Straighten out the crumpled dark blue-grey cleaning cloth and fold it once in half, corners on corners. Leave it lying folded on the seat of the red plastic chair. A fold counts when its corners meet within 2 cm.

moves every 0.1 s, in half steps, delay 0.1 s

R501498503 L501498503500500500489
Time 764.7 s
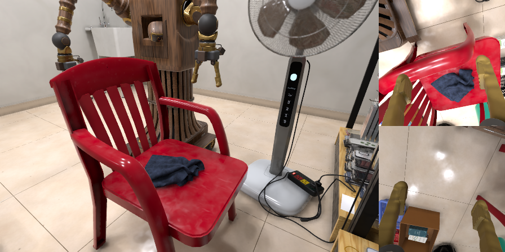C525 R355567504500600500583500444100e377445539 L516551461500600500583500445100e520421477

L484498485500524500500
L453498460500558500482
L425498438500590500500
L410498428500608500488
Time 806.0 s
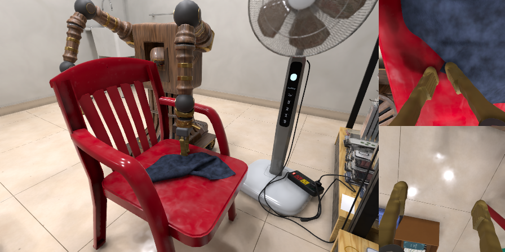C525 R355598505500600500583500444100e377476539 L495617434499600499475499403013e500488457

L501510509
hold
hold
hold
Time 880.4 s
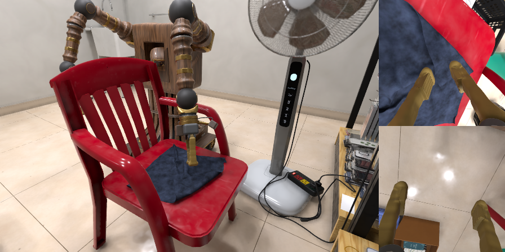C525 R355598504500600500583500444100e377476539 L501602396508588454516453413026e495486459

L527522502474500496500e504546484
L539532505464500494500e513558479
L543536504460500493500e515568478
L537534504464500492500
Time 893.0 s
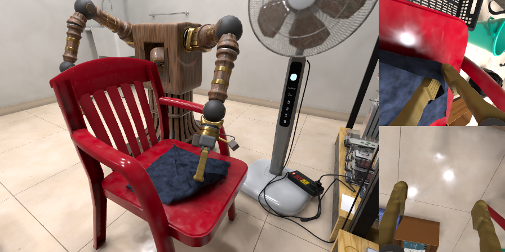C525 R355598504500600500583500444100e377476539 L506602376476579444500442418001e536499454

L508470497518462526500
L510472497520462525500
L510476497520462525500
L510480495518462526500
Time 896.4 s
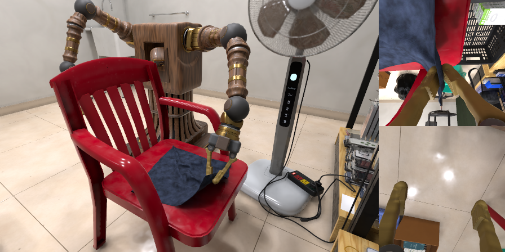C525 R355598504500600500583500444100e377476539 L515599369468585458590513458001e540505455

L507546488491502501500
L509548488489504500500
L508548490491502501500
L507546492
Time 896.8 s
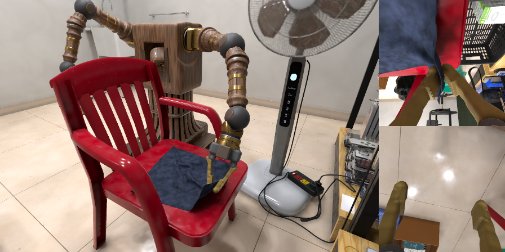C525 R355598504500600500583500444100e377476539 L516606367467583455589512456001e539513454

L504544495
L503540497498500499521
L510526497
L520510499500500500536
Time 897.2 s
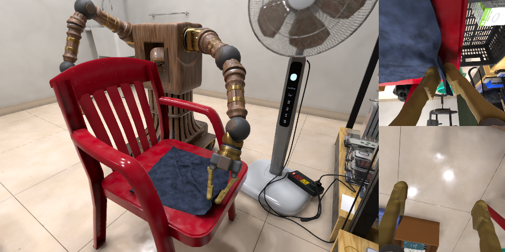C525 R355598504500600500583500444100e377476539 L516613365466582454589511456015e536523455

L526494499
L529484503
L528474507
L522466515
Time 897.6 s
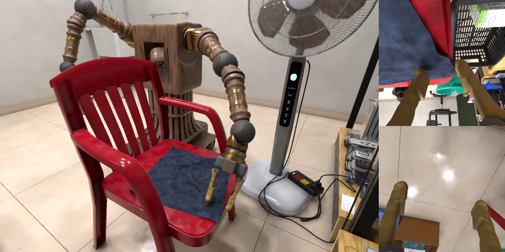C525 R355598504500600500583500444100e377476539 L520614363466582454589512456043e535530455

L517460522498500499500
L512456524
L511454526
L502440533501502496500
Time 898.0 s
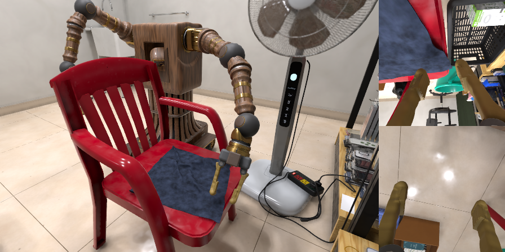C525 R355598504500600500583500444100e377476539 L523608365467582453589511456043e540522455

Re495520491 L489424545505504493496e504406500
L458416557510510487500e476390495
L434416564514516480497e439386491
L411420568518522475500e400388491
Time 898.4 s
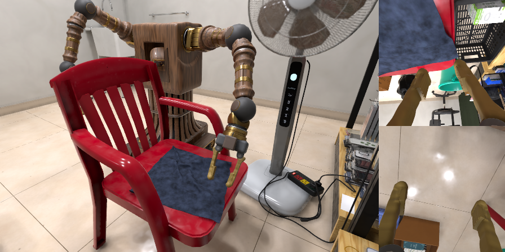C525 R355597504500600500583500444100e377476539 L519598371468584457588509453037e545506456

L402420569520524471496
L397420569521524469500
L396420569521524469497
L393420570523524468500
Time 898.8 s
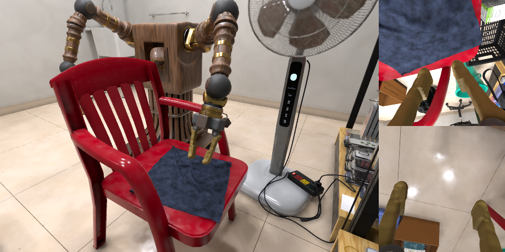C525 R355598504500600500583500444100e377476539 L504586382476592469582502443030e531486457

L396422569522524470500
L421442553518518477500
L453464533
hold
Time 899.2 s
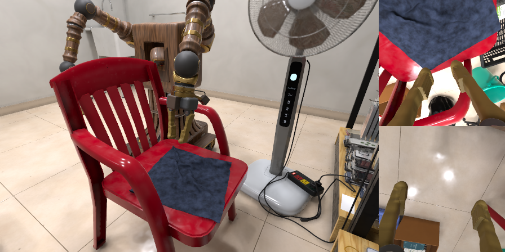C525 R355598505500600500583500444100e377476539 L489575391487597481575497434030e512474461

hold
hold
hold
L516506508499520497500
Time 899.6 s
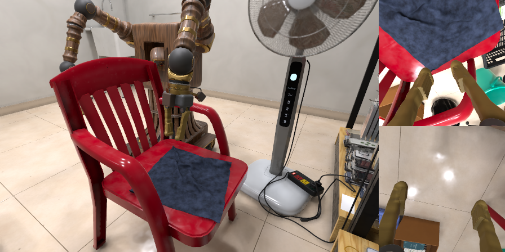C525 R355598504500600500583500444100e377476539 L487574392489598483574497433030e509472462

L533514515500542496500
L547520518500558494500
L552520521500566494500
L551522522500568494500
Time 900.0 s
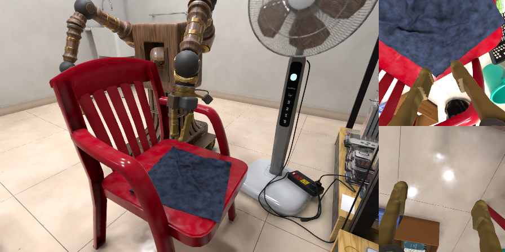C525 R355598504500600500583500444100e377476539 L492577394488598485558495419030e514473461

L553522523500568494497
L553522523501568492500
L553522523501568492500
L553522523501568492500
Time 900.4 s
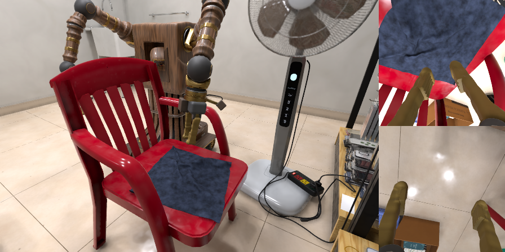C525 R355598504500600500583500444100e377476539 L500580397487599490524494403027e524476460

L555522524501568492500
L554522521500568494500
L554522521500568494500
L554522521500568494500
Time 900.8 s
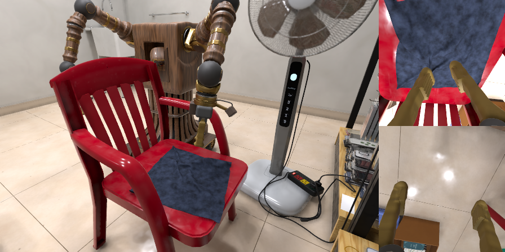C525 R355598504500600500583500444100e377476539 L508584400488599496487494401027e532479460

L555522524501568492500
L557522525501568492500
L557522525501568492497
L561526526501568492500
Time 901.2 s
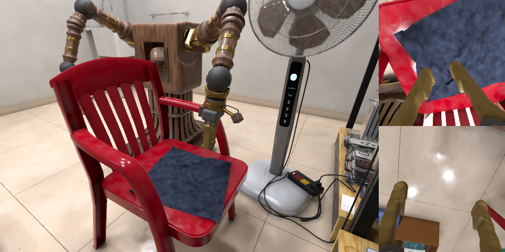C525 R355598504500600500583500444100e377476539 L516588403491600500452496413027e539482460

L562530529501568492500
L563536531500566494500
L561540535500560494500
L558544538500544496500
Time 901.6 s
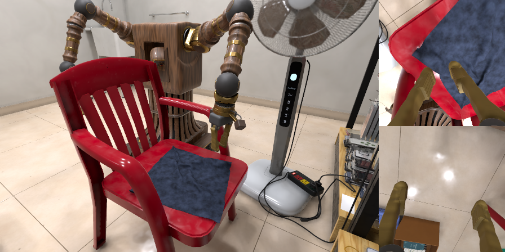C525 R355598504500600500583500444100e377476539 L526593407496600503423499436024e545486461

L555548541
L558560549
L559564551
L546550542
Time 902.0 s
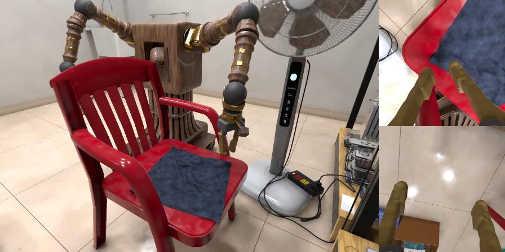C525 R355598504500600500583500444100e377476539 L535602413498600504415500448024e551489462

L528528526
hold
hold
hold
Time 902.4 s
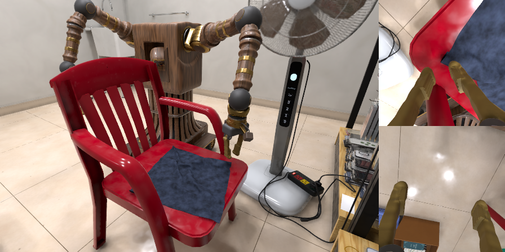C525 R355598504500600500583500444100e377476539 L539607417498600503415500448024e554492463

hold
L495500491499480497500
L488504480499458497503
L481508471497442497500
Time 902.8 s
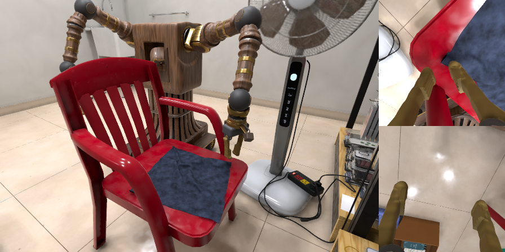C525 R355597504500600500583500444100e377476539 L539608416498600503417500444024e554492462

L480508469497436497504
L478510468496434499500
L478510468496432499500
L480512469496432499500
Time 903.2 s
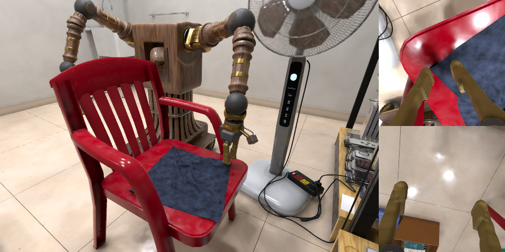C525 R355598504500600500583500444100e377476539 L536610411499600502441501419028e547494459

L481514473499436497500
L485518479499450497500
L489524485498468499500
L495530491498482499500
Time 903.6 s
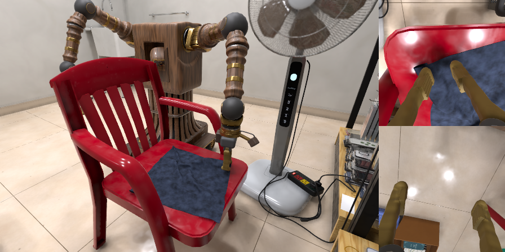C525 R355598504500600500583500444100e377476539 L533612407500600501470501405028e540497456

L499534497498492499491
L502526501
L504514501500500500486
L505510504
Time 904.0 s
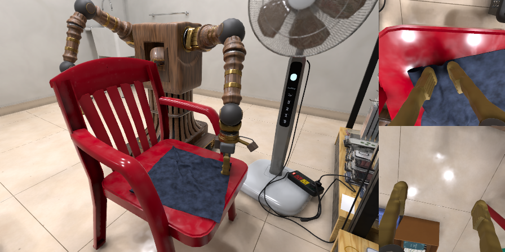C525 R355597505500600500583500444100e377476539 L532617405500600500475500403016e538502455

L507508505500502500494
L507508505500500500494
L504508506
L502508507
hold
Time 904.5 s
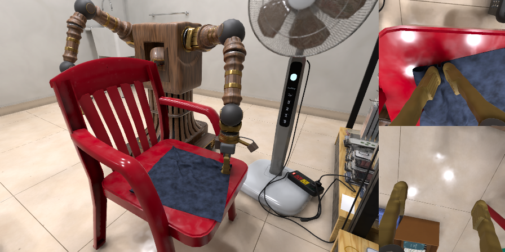C525 R355598505500600500583500444100e377476539 L532617405500600500476500403007e538502455

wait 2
L501496509
L503486510
L505474510
L505462509
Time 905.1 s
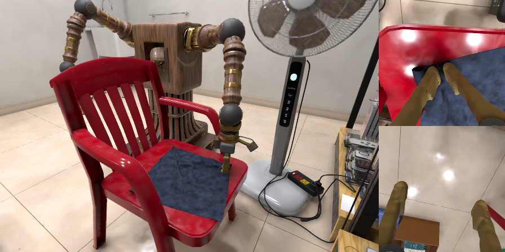C525 R355598504500600500583500444100e377476539 L532616406500600500476500403007e538502455

L505456509504502500500
L505452510512502498500
L506446513524500494500
L507440514535500492500
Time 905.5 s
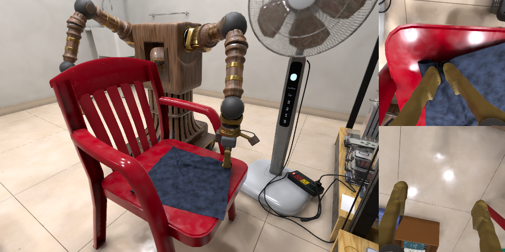C525 R355597504500600500583500444100e377476539 L533610407500600503475503403007e539497456

L509436516543500489500
L508438518545500490500
L505452515533500494500
hold
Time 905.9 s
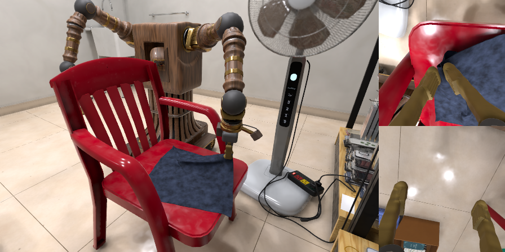C525 R355598504500600500583500444100e377476539 L534601409505597525476525406007e536497455

hold
L502492507503500499500
hold
hold
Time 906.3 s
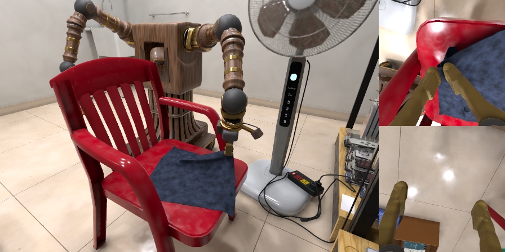C525 R355598504500600500583500444100e377476539 L534599409506595530476531408007e535499454

hold
hold
L492490488490504498500
L481484471482508497500
L473492455475510497500
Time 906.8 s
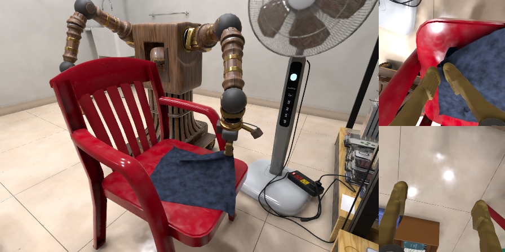C525 R355597504500600500583500444100e377476539 L534598408507596528475529408007e534498454

L471508448477510499500
L476526447478508500500
L479538451480508501500
L485546462485506500500
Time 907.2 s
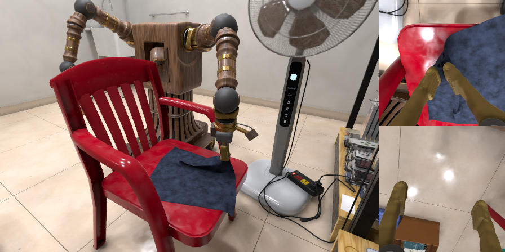C525 R355598504500600500583500444100e377476539 L529600400509598516471518406007e531498454

L494552478
L503550497
L509546514
L514540525498500499500
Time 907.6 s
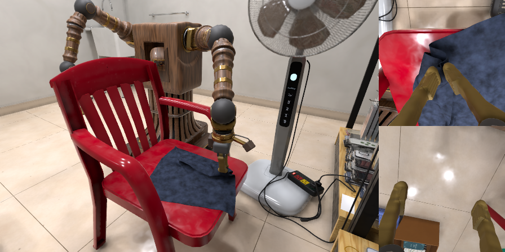C525 R355598504500600500583500444100e377476539 L528608396509599511469514406007e528507452

L516534530
L514522525
hold
hold
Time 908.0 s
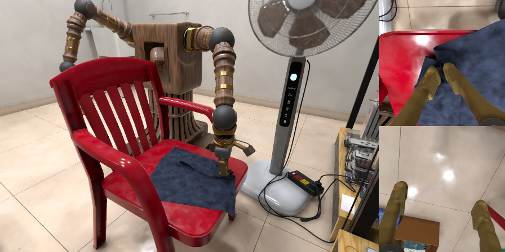C525 R355597504500600500583500444100e377476539 L530614399509599511469513406007e529508452

hold
hold
hold
L496492494
L491490484
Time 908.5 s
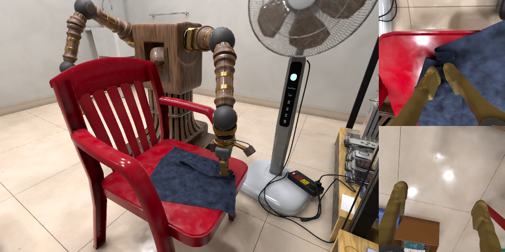C525 R355598504500600500583500444100e377476539 L530614400509599511469513406007e529508452

L486488475
L486486475500500500504
L488488482
L493488491500500500511
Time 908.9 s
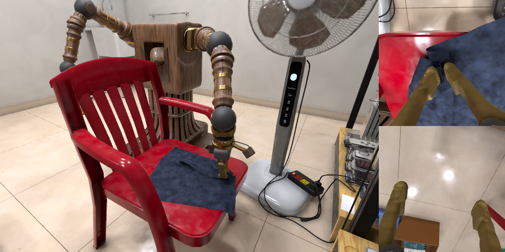C525 R355598504500600500583500444100e377476539 L528613395509599511469514406011e527512452

L496488499
L497482501498500499504
L497460501
L491436501498500499503
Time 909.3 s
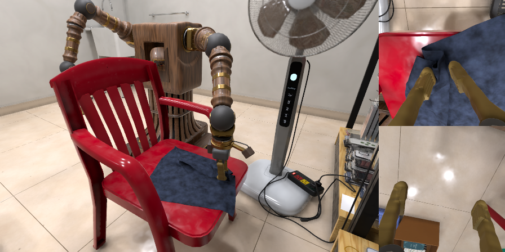C525 R355598504500600500583500444100e377476539 L527611394509599511469513406024e526513452

L478426500
L461430500497498501505
L431450501496496505500
L405472501493494506505
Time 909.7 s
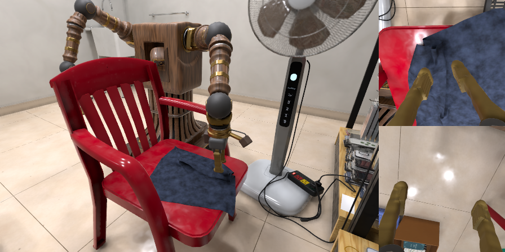C525 R355598504500600500583500444100e377476539 L523601393509599510469512406032e526504452

L382490501491492507500
L371498501490492509505
L364502500490492509500
L362504501490492509500
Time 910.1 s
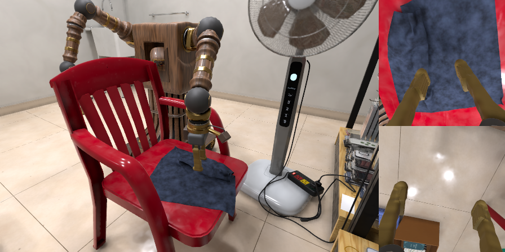C525 R355598504500600500583500444100e377476539 L505600392505600506473507404042e519501452

L368514502491492507500
L378524499491494505500
L389540497494496504500
L404548499497498503503
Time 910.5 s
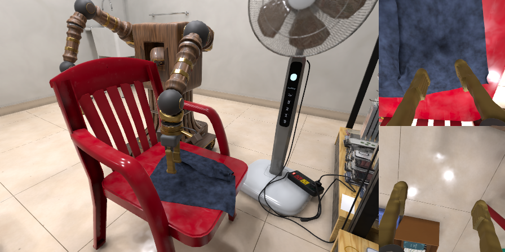C525 R355597504500600500583500444100e377476539 L485602391501600501476502403042e507503453

L432540503
L463522507499500502500
hold
hold
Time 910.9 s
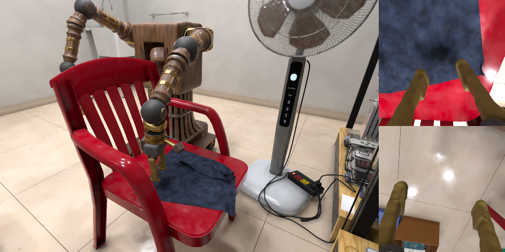C525 R355598504500600500583500444100e377476539 L474609390500600501477501403045e498515454

hold
hold
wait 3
L506514513500500500500
L505526515503500499500
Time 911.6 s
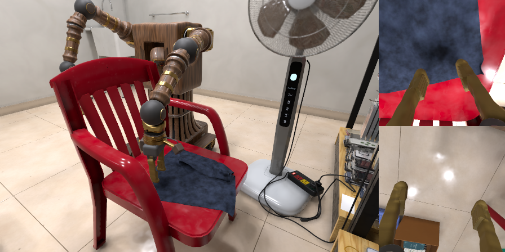C525 R355598504500600500583500444100e377476539 L473609390500600501477501403045e498517454

L506526517
hold
hold
hold
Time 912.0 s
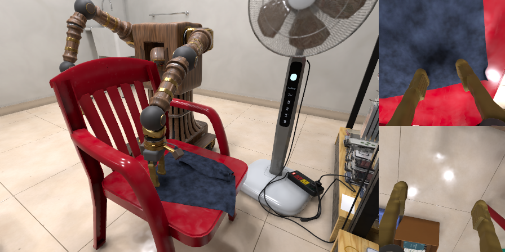C525 R355598504500600500583500444100e377476539 L473613390501600502477502403045e497524455

L505494515
hold
hold
hold
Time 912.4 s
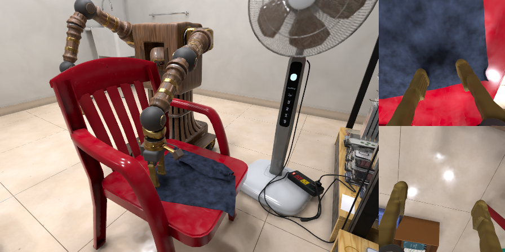C525 R355598504500600500583500444100e377476539 L473613390500600502477502403045e496525455

L509512536503500499479
L510504534496500500500
L511500532493500502500
L509492527490500503500
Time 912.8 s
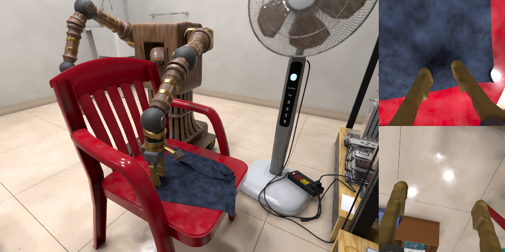C525 R355598504500600500583500444100e377476539 L474615392501600503477503403024e497522455

L511502528
L508512524
L499514523497506501500
L487510523499514502500
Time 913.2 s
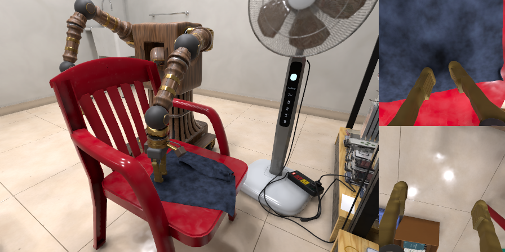C525 R355598504500600500583500444100e377476539 L475616395500600499477499403024e499513454

L477504525500522500500
L469504529500526500500
L467504530500528500500
L465504529500530500500
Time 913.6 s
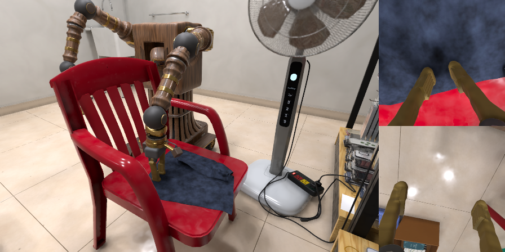C525 R355597505500600500583500444100e377476539 L472616398499600498468498405023e498512454

L465504529500530500500
L465504529500530500500
L473488524499524502500
L488464519
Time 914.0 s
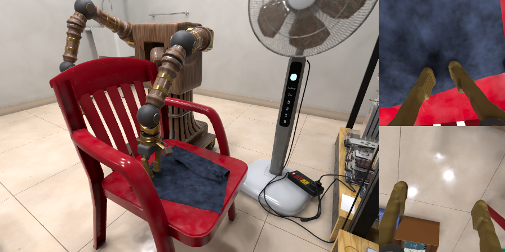C525 R355598505500600500583500444100e377476539 L466616401499600498453498412024e495511455

L519446507497512501500
L553440497496514500500
L592450491496520500500
L619458487494524500500
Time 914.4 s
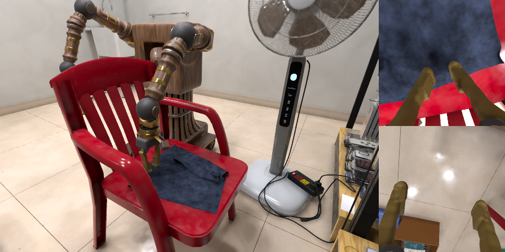C525 R355598504500600500583500444100e377476539 L467611403498600498446497416024e497503454

L637462485494528500500
L644466484492530499500
L648468483492530499500
L648468483491532501500
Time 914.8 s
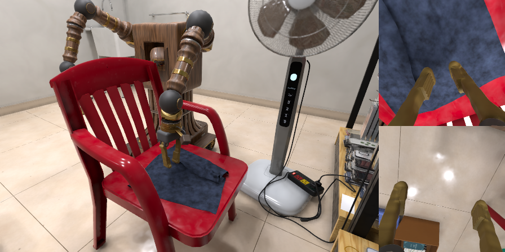C525 R355598504500600500583500444100e377476539 L487605400498600494435494424024e512495453

L650468484492532499500
L648468485492532499500
L620474489494524500500
L578482494
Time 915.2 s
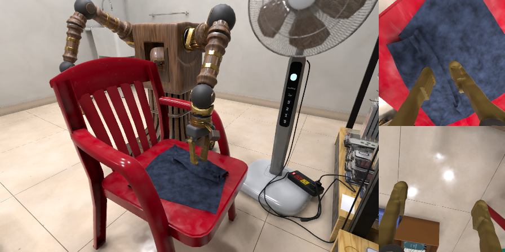C525 R355598504500600500583500444100e377476539 L510600397496599490423491437024e531491455

hold
hold
hold
hold
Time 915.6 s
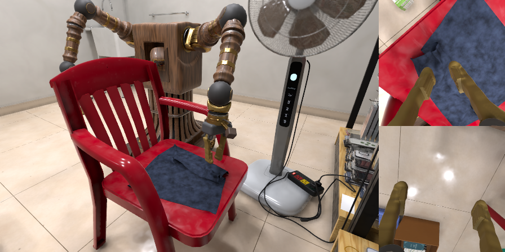C525 R355598504500600500583500444100e377476539 L519598395495599489419490442024e539491457

L502498505501504498500
L512504509501514498500
L523510513503526497500
L532516517505536498500
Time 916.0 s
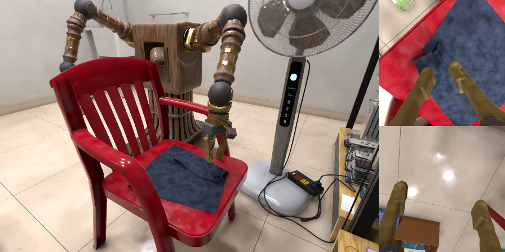C525 R355598504500600500583500444100e377476539 L520599396496599489417491445024e539491457

L536518517506540496500
L538518519506542496500
L538518519506544496500
L539518520506544496500
